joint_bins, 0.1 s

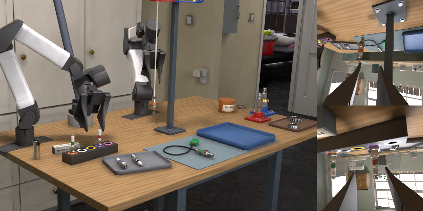R joints 54 -20 143 33 150 57, 295 -194 84, 82 -34 -46, 33 94 -10, 55. L joints 34 -50 129 52 89 -5, 227 186 189, 62 -45 -65, 62 78 5, 33. Camera 1371 -1184 514, -62 75 -23, 77 64 4

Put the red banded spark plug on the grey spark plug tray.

128 128 128 128 128 128 187 128 128 128 128 128 128 111
